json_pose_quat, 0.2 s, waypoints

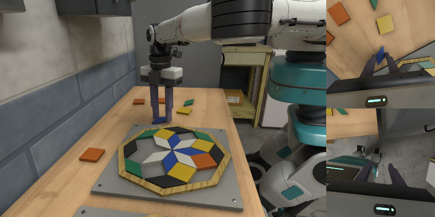R 180 -180 280, 0 0 -100, 0 -100 0, 60. L 455 301 18, 0 0 -100, -99 15 0, 39. Base. Camera 198 865 310, 38 -84 -39, -92 -40 -2
{"right": {"position": [0.180, -0.180, 0.280], "rotation": [0.000, -1.000, 0.000, 0.000], "gripper": 0.060}, "left": {"position": [0.455, 0.301, 0.018], "rotation": [0.001, 0.650, -0.760, -0.001], "gripper": 0.039}, "base": [0.000, 0.000, 0.000]}

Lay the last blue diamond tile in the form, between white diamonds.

{"left": {"position": [0.455, 0.301, 0.019], "gripper": 0.030}}
